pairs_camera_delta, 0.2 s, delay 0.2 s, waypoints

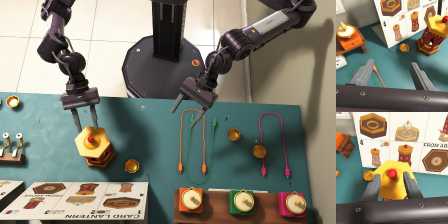R -262 48 1070, 16 95 27, -98 19 -9, 42. L 50 16 1072, -50 80 33, -78 -59 23, 70. Camera 2035, 2 -38 -92

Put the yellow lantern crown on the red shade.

R: position x=-14 y=-80 z=-18 rotation rx=+0.6 ry=-0.3 rz=+0.5 grip=+28 | L: position x=+0 y=-1 z=+0
